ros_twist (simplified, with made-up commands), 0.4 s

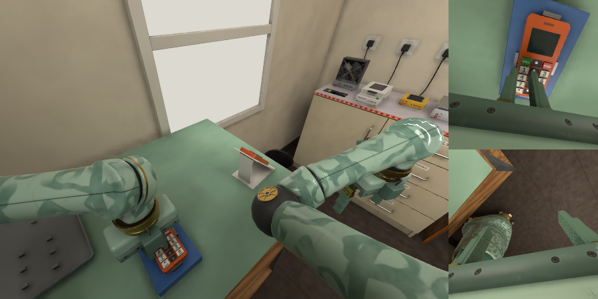R 402 -424 47, 0 0 -100, 2 -100 0, 110. L 397 87 53, 1 0 -100, 49 -87 0, 19. Base. Camera 204 -18 461, 75 -17 -63, -21 -98 0

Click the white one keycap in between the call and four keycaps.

right_twist: {linear: {x: 0.000, y: 0.000, z: 0.000}, angular: {x: 0.00, y: 0.00, z: 0.00}}
right_gripper: {position: 0.110}
left_twist: {linear: {x: 0.001, y: 0.001, z: 0.012}, angular: {x: -0.02, y: 0.01, z: 0.00}}
left_gripper: {position: 0.000}
cmd_vel: {linear: {x: 0.000, y: 0.000}, angular: {z: 0.000}}
